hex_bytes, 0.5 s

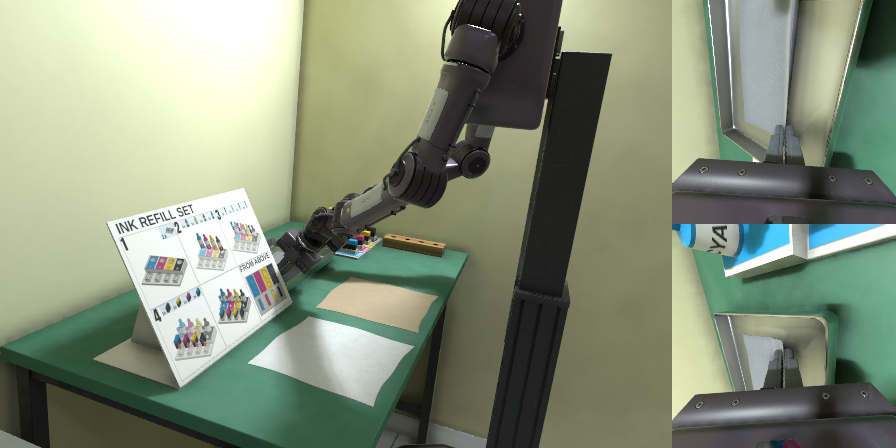R -40 472 1467, -57 79 22, 74 61 -29, 2. L -117 473 1271, -57 79 23, 73 62 -29, 2. Base. Camera 499, 2 25 97, 100 -9 0

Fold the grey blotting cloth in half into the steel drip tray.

8008068008157F9805D4F7FC8087FA8018177EFD51800800800
